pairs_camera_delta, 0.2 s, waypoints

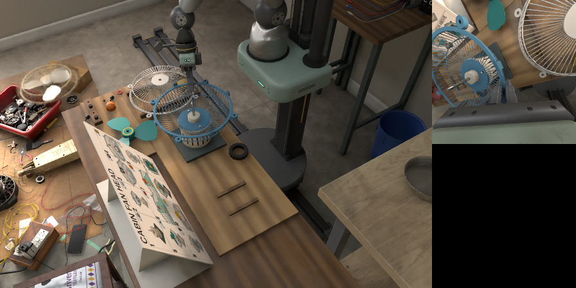R -84 -188 1265, 9 89 45, -9 -44 89, 7. Base. Camera 1797, -4 -65 -76

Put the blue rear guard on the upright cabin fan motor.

position x=+0 y=+0 z=+0 rotation rx=-0.4 ry=+0.0 rz=+0.0 grip=-6
